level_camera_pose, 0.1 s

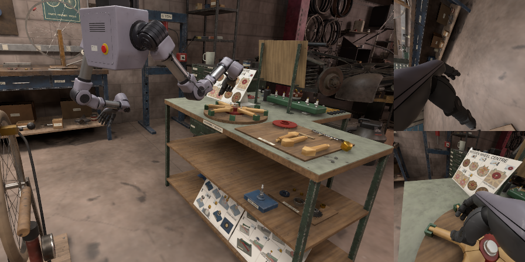R 166 297 1601, -41 90 14, 27 -2 96, 34, tips 15 22 124, 23 71 125, 5 71 125, -11 40 66, -27 38 60. L -613 565 1663, -34 85 -40, 62 -12 -78, 96, tips 15 12 123, 26 -105 124, 5 -106 125, -16 -106 122, -40 -102 103. Base. Camera 1232, 1 33 94, 100 -4 0
R542574650459590514527498596034t500500500i500500500m500500500r500500500l500500500 L347641666466585460562488422096t500500500i500500500m500500500r500500500l500500500 B500500500

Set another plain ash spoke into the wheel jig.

Rt500500501i500501500 B500499499
